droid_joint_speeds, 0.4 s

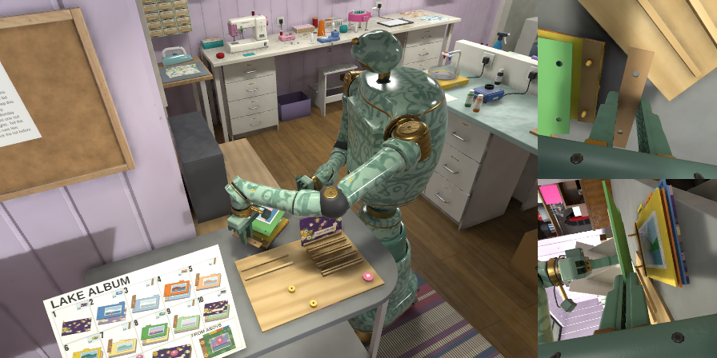R joints 10 8 -58 108 -34 -45 -30, 424 86 74, 86 48 -18, -12 -15 -98, 1. L joints 79 29 -77 65 107 -105 26, 589 230 70, 0 0 -100, 67 74 0, 21. Torso joints 341. Base. Camera 566 1094 936, -7 -81 -59, -99 13 -7

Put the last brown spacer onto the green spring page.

[0.00, 0.00, 0.00, 0.00, 0.00, 0.00, 0.00, 1.00, 0.00, -0.01, 0.00, -0.01, 0.00, 0.01, 0.02, 1.00, 0.000, 0.000, 0.000, 0.000]
